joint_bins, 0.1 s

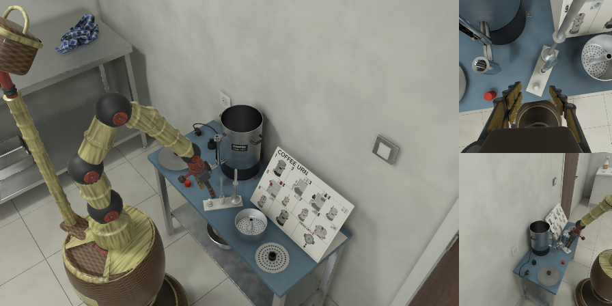R joints 22 -4 31 123 -1 16 0, 434 -166 117, 23 -10 -97, -37 -93 1, 65. Torso joints 103. Base. Camera -473 -905 1557, 57 39 -72, 57 -82 0

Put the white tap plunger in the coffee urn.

128 130 130 128 128 125 128 77 128 128 128 128
